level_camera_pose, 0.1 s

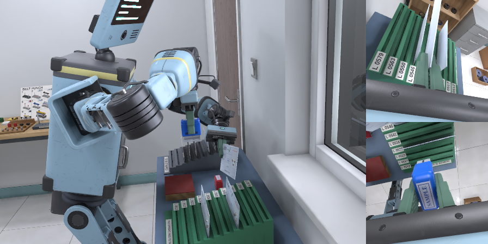R -2 311 1013, 0 100 1, 6 1 -100, 26. L 106 471 1183, -4 48 -88, -97 -22 -7, 0. Base. Camera 681, -2 27 96, 100 8 0
R499578503500600501506501400026 L527618546496548412403478493000 B500500500

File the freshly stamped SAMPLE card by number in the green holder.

R499578503501600502505502400000 L537620538499558418401489493000
